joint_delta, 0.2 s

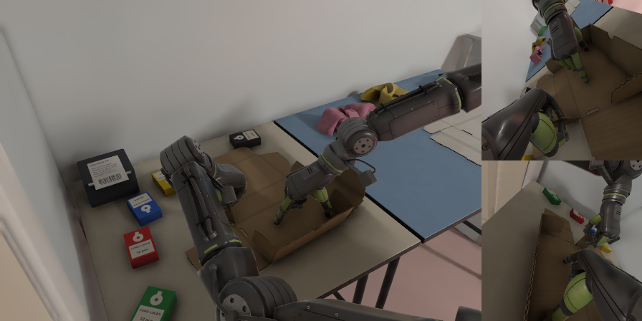R joints 96 13 -116 81 103 -28 -4, 518 66 12, 2 1 -100, 39 92 2, 75, tips 16 -17 121, 15 103 125, 6 44 74, -10 40 66, -21 39 60. L joints 60 23 -29 57 71 -87 -68, 615 199 38, 13 3 -99, -19 98 0, 0, tips 17 -35 106, 19 -50 107, 6 -45 66, -10 -40 58, -21 -40 52. Torso joints 285. Base. Camera 70 495 616, 69 -42 -59, -54 -84 -3

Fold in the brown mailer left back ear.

R480499492493494509489485t497509502i501489502m500500499r500500499l500500500 L463526510589504504508500t502489494i502509494m500500498r500499499l500499499 B500500500
